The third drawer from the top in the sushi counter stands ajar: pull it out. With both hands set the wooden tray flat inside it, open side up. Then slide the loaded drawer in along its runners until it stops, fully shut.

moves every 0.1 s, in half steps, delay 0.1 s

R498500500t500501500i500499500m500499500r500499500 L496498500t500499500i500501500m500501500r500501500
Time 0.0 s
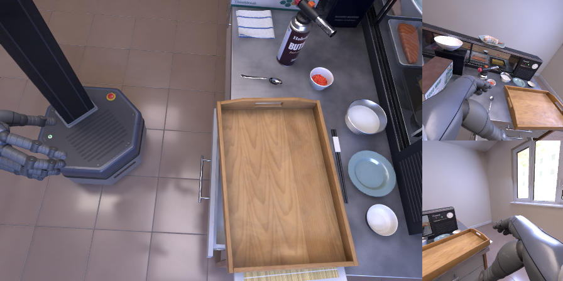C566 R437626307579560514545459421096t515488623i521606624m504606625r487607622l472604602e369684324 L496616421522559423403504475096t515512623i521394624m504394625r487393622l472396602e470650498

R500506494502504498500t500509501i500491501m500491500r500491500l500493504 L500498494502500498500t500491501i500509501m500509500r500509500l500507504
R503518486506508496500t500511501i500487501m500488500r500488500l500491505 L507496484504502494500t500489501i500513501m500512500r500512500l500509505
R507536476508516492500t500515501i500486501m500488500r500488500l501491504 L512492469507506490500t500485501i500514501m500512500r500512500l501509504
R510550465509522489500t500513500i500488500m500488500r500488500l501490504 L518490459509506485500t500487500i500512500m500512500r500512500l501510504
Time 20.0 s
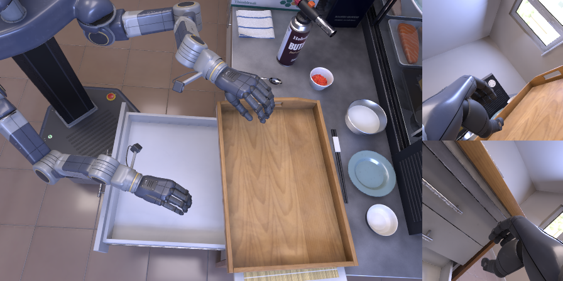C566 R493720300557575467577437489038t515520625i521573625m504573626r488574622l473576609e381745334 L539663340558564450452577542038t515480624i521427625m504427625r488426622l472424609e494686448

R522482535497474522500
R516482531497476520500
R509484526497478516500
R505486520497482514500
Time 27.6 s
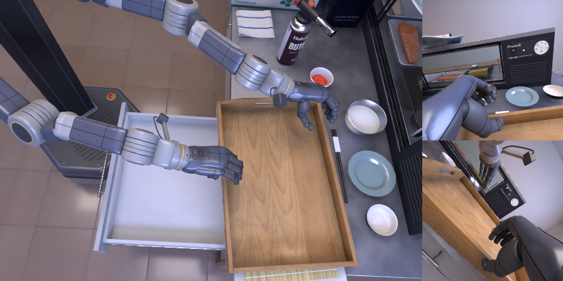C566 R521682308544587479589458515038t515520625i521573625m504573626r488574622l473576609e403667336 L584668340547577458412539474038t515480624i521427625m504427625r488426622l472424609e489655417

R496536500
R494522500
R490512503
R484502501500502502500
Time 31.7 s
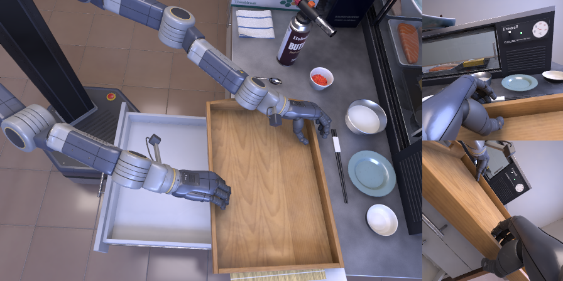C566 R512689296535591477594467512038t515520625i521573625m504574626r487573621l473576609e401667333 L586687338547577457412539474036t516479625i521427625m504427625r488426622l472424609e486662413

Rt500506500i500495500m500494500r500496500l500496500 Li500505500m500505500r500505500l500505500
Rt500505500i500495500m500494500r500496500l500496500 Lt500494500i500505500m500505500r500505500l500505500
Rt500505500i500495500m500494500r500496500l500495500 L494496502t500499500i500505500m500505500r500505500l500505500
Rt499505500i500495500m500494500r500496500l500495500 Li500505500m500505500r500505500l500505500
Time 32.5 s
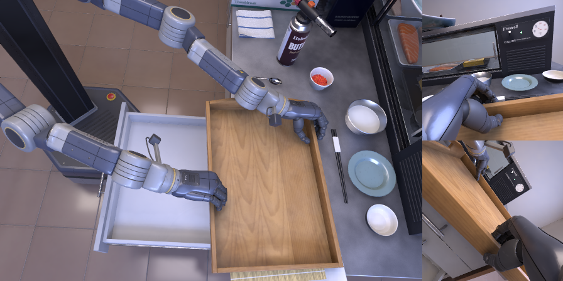C566 R512689296535591477594467512012t515531625i521559626m504558626r487563621l472564610e401667332 L586687338547577457412540475018t515473625i521440626m504440625r488439622l472434609e486662413

Ri500495500m500494499r500496500l500494500 Li500506500m500505500r500505500
Ri500495500m500499500r500496500l500494500 Li500506500m500505500r500505500
Rt501507498i500497499m500498499r500493500l500492500 Li500505500m500505500r500506500
Rt502523492i499490495m501495497r500491500l501498499 Lt501488497i500505498m500501499r500507500l500501500
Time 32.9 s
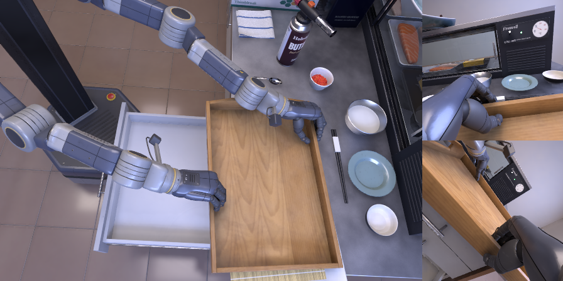C566 R513689296535591477594467512010t515529625i521554626m504554626r487558621l472557610e401667333 L586688338547577457412540474012t515473625i521446626m504446626r487445622l472432609e486662413

Rt504535485i499484492m501491495l502496499 Lt501486497r500502499
Rt505539482i499482491m501490495r501494498l502495498 Lt501483496i499508497m500502499r500503499
Ri498481491r502492496l501496499 Lt501484496m500504498r501505498
Rt504537482m500489495l502495498 Lt501484496i499509497m500505498r501505498
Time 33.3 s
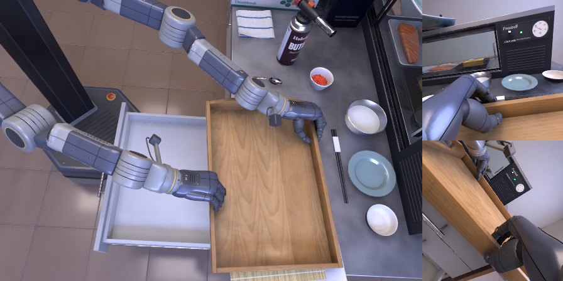C566 R513689296535591477594468513006t515533624i521553625m505554625r487554623l472556610e401667333 L586688338547577457412539475009t515471625i521447626m504446625r487446623l472433609e486662413

Lt501483495r501506498l501501500
Lt501481495i499510496
R496494500 L494494502
R496488500 L494488502t502479494i499510496r501506497l500501500
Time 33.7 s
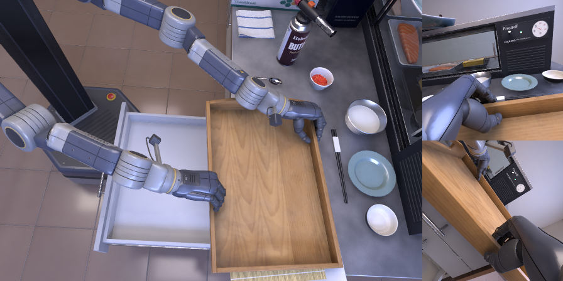C566 R512689296534591477594468513006t515533624i521553625m504553625r488554623l472556610e401666333 L586687338547577457412539475009t515471625i521447626m504447625r487446623l472434609e486662413

R496480500 L496480502t502478493i499511496m501505498
R496470502 L496470502t502477493r501507497
R494460502m501490494l502497499 L494464502t502475492i499511495r501506497l501501500
R492456504500502496500 L492460504e500478496
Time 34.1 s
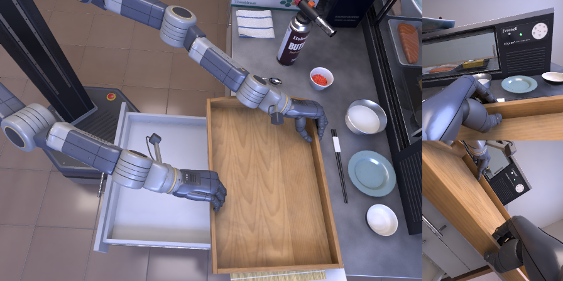C566 R513687295534591477594468513006t516532624i521553625m504553626r488554623l472554609e401665332 L587684338546578457411539475009t514471625i521448626m504448625r487447623l472434609e487661413

R494464502 L492468504t504473491i499513495l500501500
Lt504472490i500513495m500505497
hold
R494494502500502496500 Lt504470489i499514494m500506497r502507497l501502500
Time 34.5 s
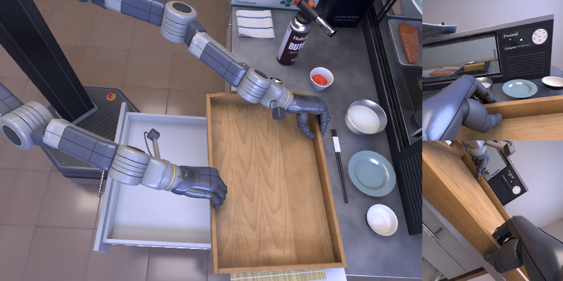C566 R513682296534591477594468512006t516533624i521553625m504553626r488554623l473554609e402662332 L586680338546578457411539475008t514471625i521448626m504448625r487447623l472435609e487659414

L494494500t504469488i498515493
hold
Rr501491495l502499500 Lt505467487i498515493l500502500
Lt504466486i494516493m500506497
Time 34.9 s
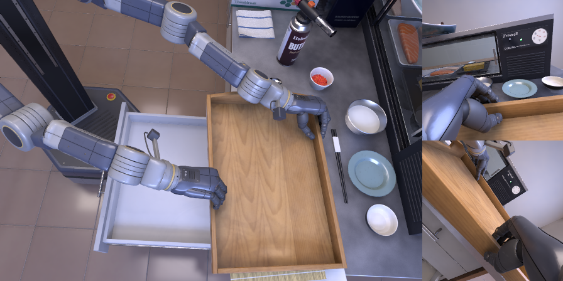C566 R512682295535591477594467512006t516532624i521553625m504553626r488554623l473554609e401664332 L586680338546578457411539475008t515471625i527449625m504448625r488447623l473435609e487658414

L494494502498498496500t504465485i493516492r501507496
R494490504 L492494502
Lt508463484i500518491m501507496l500503499
hold
